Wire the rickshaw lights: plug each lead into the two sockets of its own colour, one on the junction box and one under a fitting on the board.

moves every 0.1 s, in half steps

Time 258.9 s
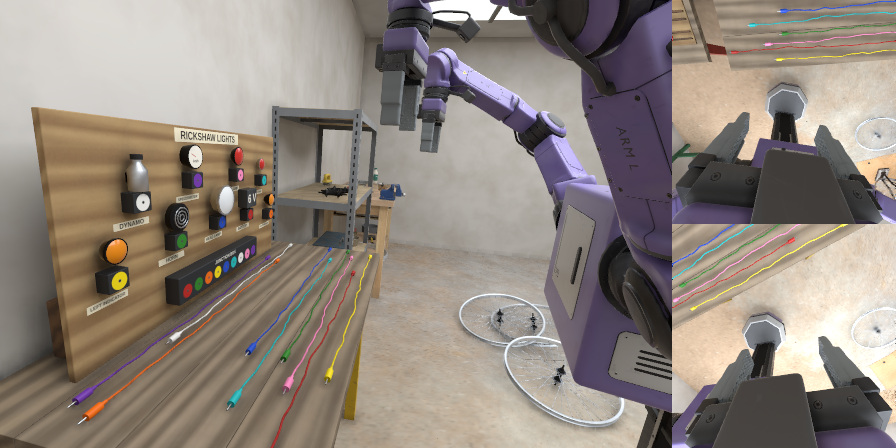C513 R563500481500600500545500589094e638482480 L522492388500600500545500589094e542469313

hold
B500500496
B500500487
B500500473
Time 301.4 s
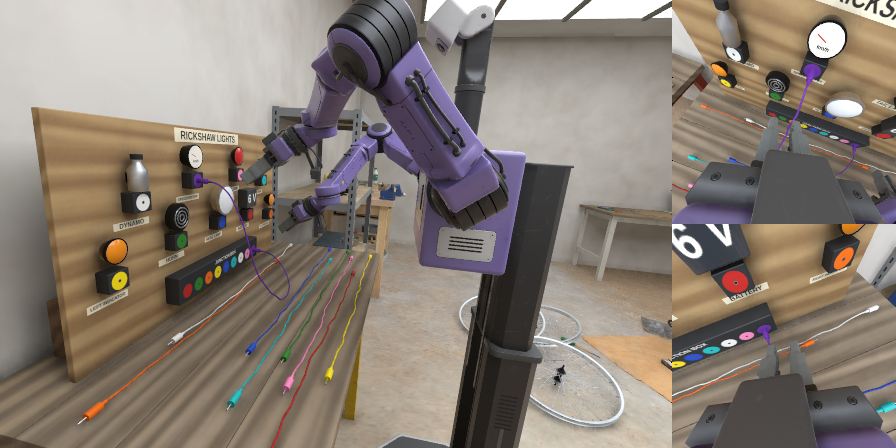C513 R457572529432564535546500589019e539488561 L446524442423564499498500600019e507467364

R537494605500544500500 L519578411500456500500
R533504606500546500500 L498584411500456498500
R529508606502546500500e522508518 L485588415500456498500
R527510607502546500500 L476590423500456498500
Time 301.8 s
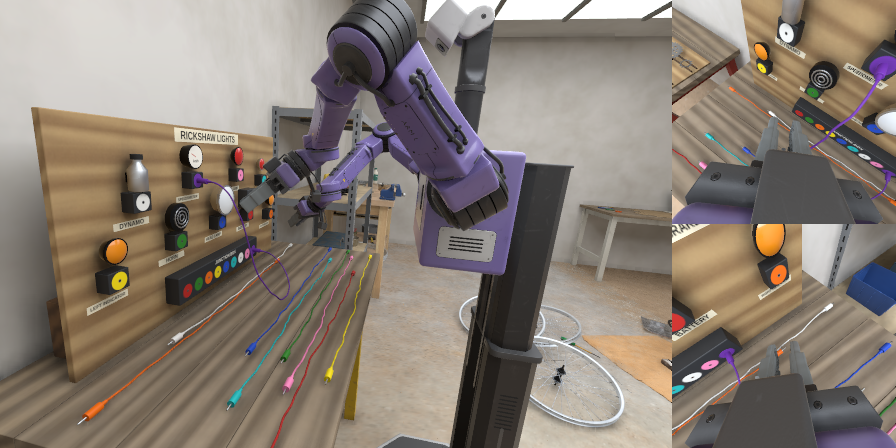C513 R463571547444564552568501573019e545488564 L448538426426564479472500596019e505469363

R527512607500544500500 L470594431498458500500
R527516607500544500500 L464596442498458500500
R523518606500544500503 L460598453500458500503
R516522603502544500500 L454598464500458500500
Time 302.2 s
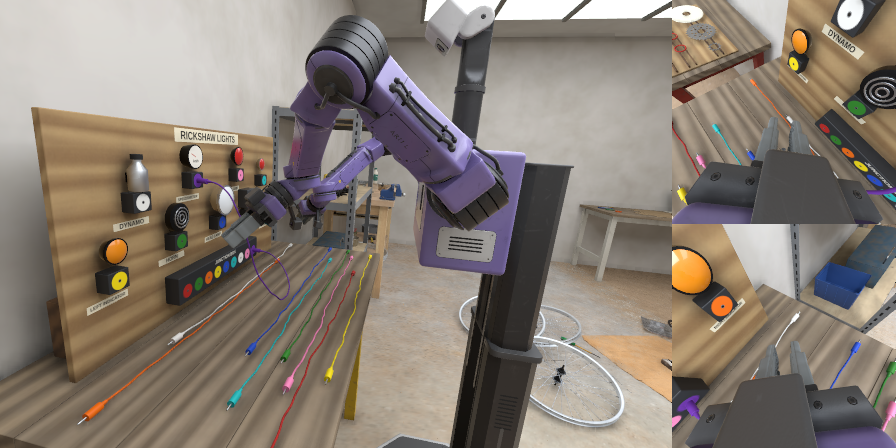C513 R468574567460564565586501552022e547490567 L441555415435564459447500585021e498475369

R510526600500544500500 L450598473500458500500e444570554
R501534596500544498500 L445598482500458500500
R492540591500544500500 L443598491500458500500
R475548578502544500500 L442596495500460500500
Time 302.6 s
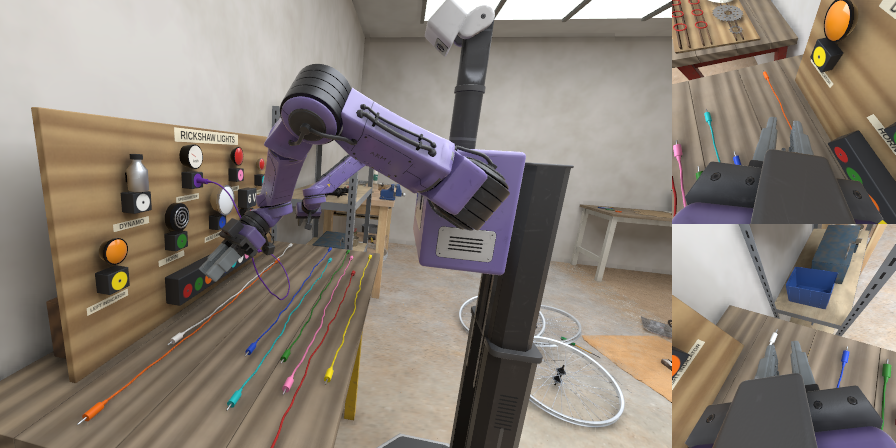C513 R468580584480564574596500526022e543494566 L432573411448564443427501568022e488488380

R462556567500542500500 L440596498500460500500
R450562555500538500500 L439592500502466500500
R442562548500532500500 L439586502502474500500
R446554535500520500500 L446568505502484500500
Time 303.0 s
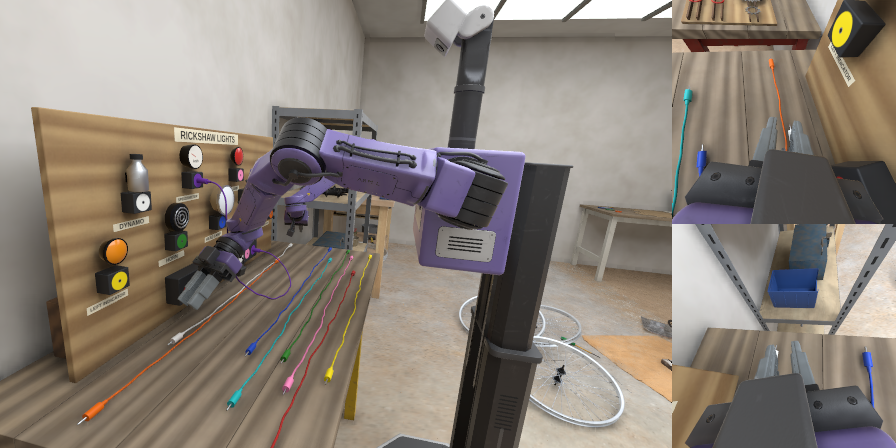C513 R460591596499564577600500502022e529506559 L421590411462564433413501550022e483506392

R455542521 L455548507
R471524510 L473524505
L489508504
hold
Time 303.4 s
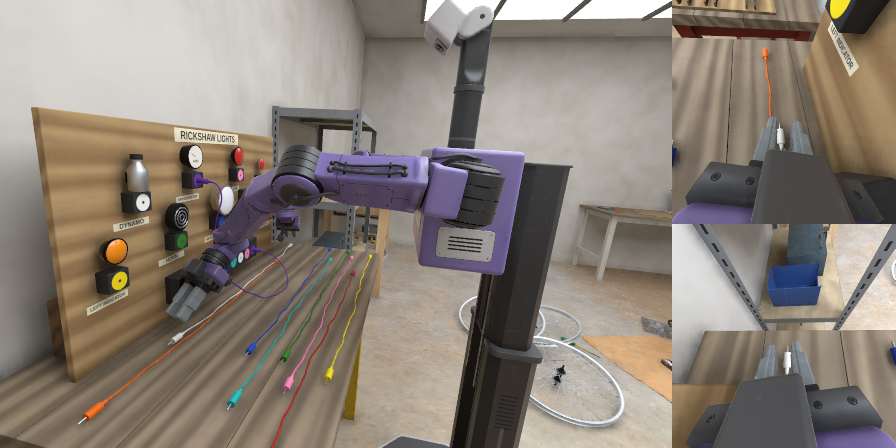C513 R454596599502564577600500497022e523514554 L415596412465564432412501547022e482515398

hold
hold
hold
hold
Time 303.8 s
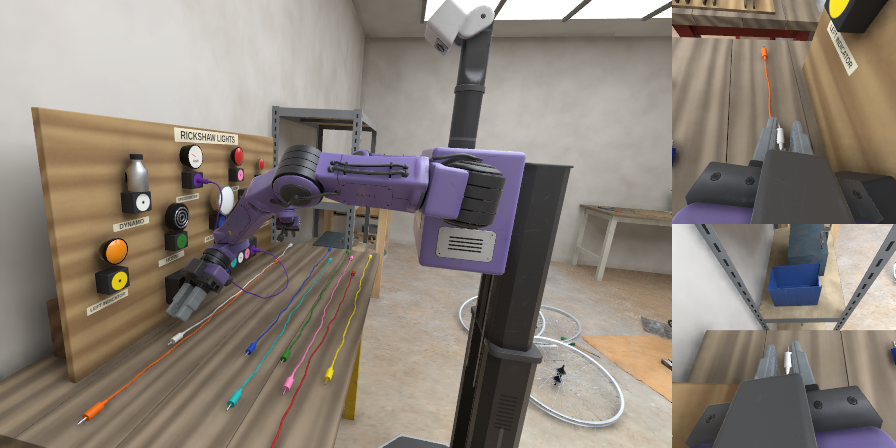C513 R454596599502564577600500498022e523514554 L415596412464564432412501547022e482515397

hold
R498498500
hold
R498500500
hold
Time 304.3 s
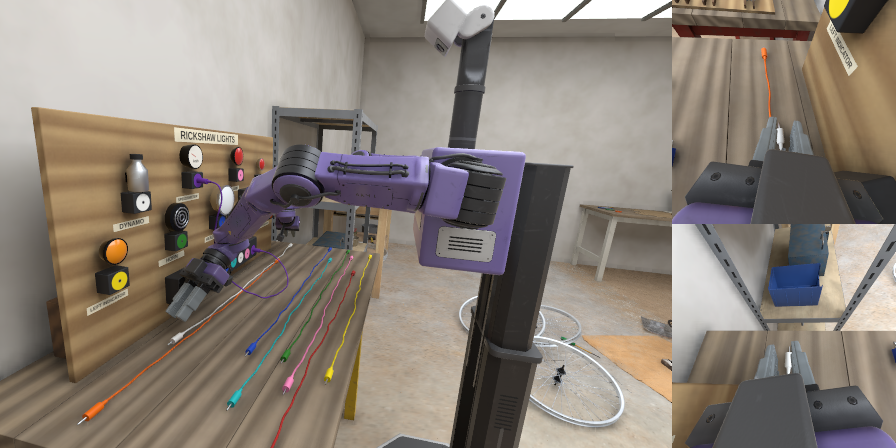C513 R454596599501564577600500498022e523514554 L415596412464564432412501547022e482515397

hold
hold
R500524500500502500500 L498524500500502500500
R500548500500504500500 L498548502500504500500
R500560500 L498560502
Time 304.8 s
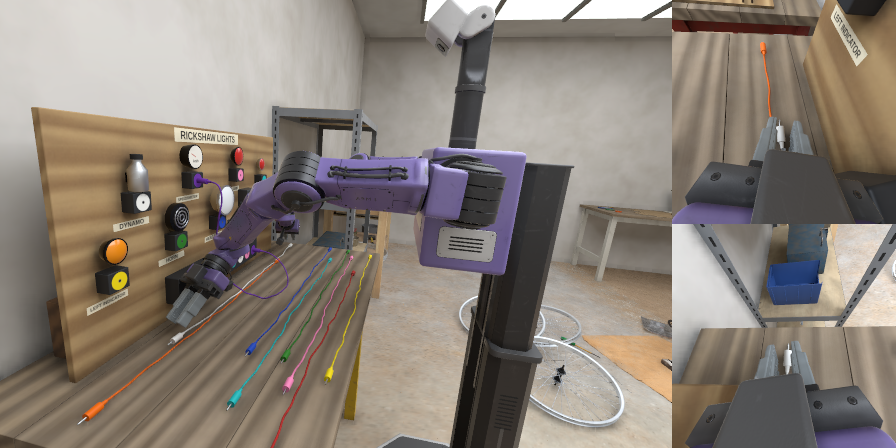C513 R454601599503564577600500497022e522517553 L415601412464564433412501548022e483517398

R500552500 L498552502500504500500
R500538498 L500538502
R502524500 L502526500
R502512500 L502514500
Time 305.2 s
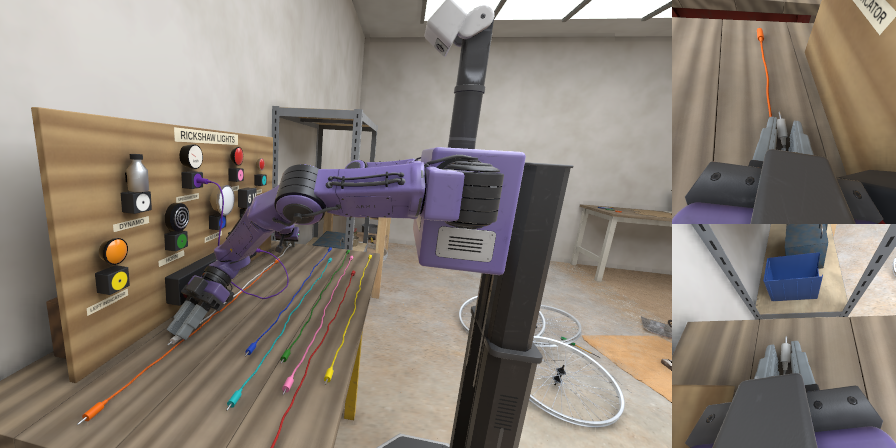C513 R454608599503564577600500496022e520524550 L415607412463564433413501549022e483523400

hold
L500506500500500500500
R498502498500500500478 L500506500500500500478
hold
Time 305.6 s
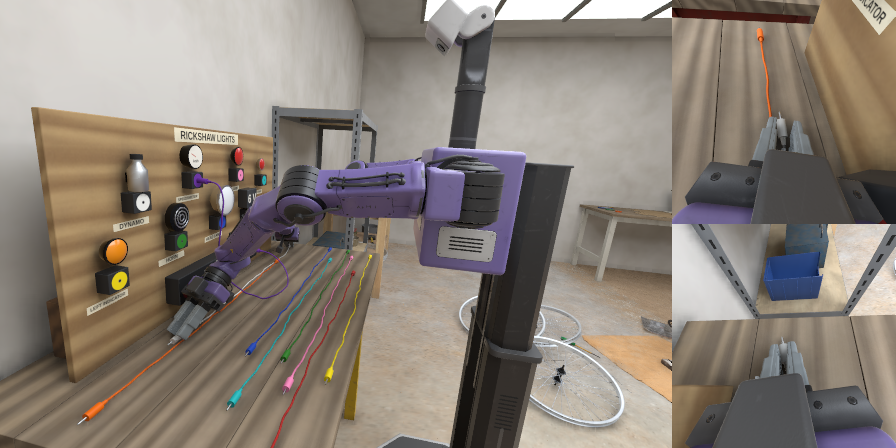C513 R454608599503564577600500496012e520524550 L415607412462564433413500549022e483524400

hold
hold
hold
L500506500
